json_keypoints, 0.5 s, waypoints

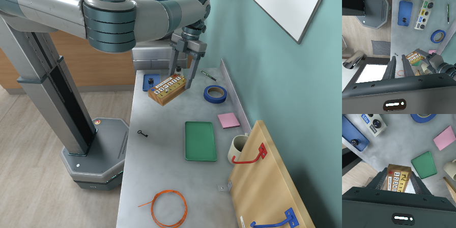R 610 -187 178, -19 -23 -95, 78 -63 0, 80. L 432 -126 355, 11 -24 -96, 93 38 1, 22. Camera 632 -808 649, -6 68 -73, 100 8 -1
{"right": {"points": [632.5, -159.2, 292.8, 571.3, -155.6, 178.3, 648.5, -218.4, 178.3]}, "left": {"points": [419.6, -97.1, 470.9, 451.7, -118.1, 355.3, 413.0, -133.8, 355.0]}}

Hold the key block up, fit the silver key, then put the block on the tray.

{"right": {"points": [693.5, -231.3, 194.1, 646.3, -265.1, 80.0, 735.5, -271.4, 80.0]}, "left": {"points": [419.4, -96.9, 470.9, 451.5, -118.0, 355.3, 412.8, -133.7, 355.0]}}
